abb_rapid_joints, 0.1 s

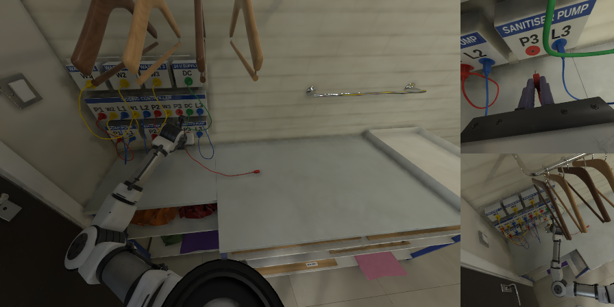R joints -66 72 73 103 -52 -71 -32, 878 146 139, 71 -1 -71, 0 -100 1, 12. Torso joints 569. Base. Camera 253 -9 608, 74 -8 -67, -11 -99 0
MoveAbsJ [-65.6,71.5,73.3,103.1,-51.9,-70.8,-31.9], vmax, fine, tool0;
g_MoveTo 12.0;
Set_torso [569.4];
Set_base [0.0,0.0,0.0];

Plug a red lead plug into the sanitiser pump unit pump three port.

MoveAbsJ [-61.5,72.6,72.6,96.9,-51.7,-69.0,-30.7], vmax, fine, tool0;
g_MoveTo 0.0;
Set_base [0.2,0.1,0.0];
